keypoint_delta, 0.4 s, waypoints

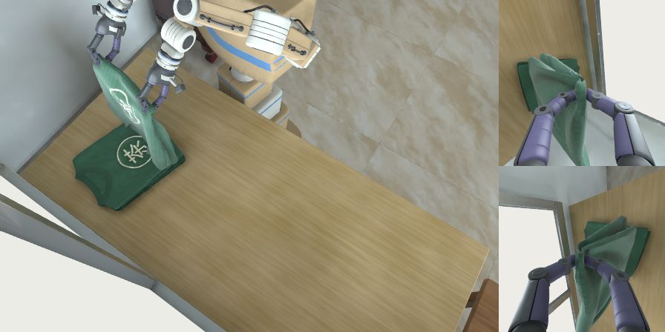R -443 931 743, -47 77 -44, 55 64 53, 3, tips 0 -12 144, 0 8 144. L -284 932 579, -46 76 -45, -55 -65 -53, 3, tips 0 10 144, 0 -9 145. Base. Camera 2117, 1 92 39, 100 -1 0

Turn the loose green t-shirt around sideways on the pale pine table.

R522496516508512510504504506t500520489i500472483 L521496516510512510506504506t500480489i500530482 B500500499
